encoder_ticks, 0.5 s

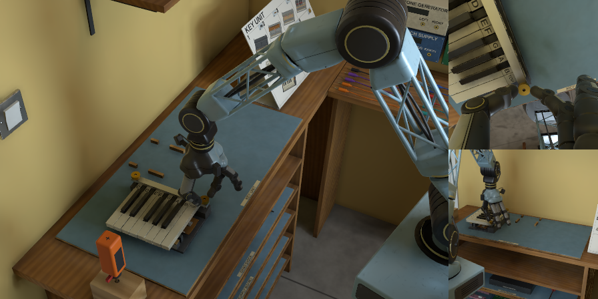R joints -30 27 -10 110 6 43 117, 626 232 90, 1 -1 -100, -16 -99 0, 21, tips 0 -21 175, 30 106 172, 0 24 178, -30 95 177. Torso joints 445. Camera -124 1021 1223, 49 -57 -67, -76 -65 0
1702,2355,1935,3298,2116,2543,3375,21,0,-21,175,30,106,172,0,24,178,-30,95,177,445

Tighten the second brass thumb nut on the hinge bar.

1815,2348,2075,3300,2025,2540,2849,34,0,-30,176,30,118,163,0,28,178,-30,112,168,445
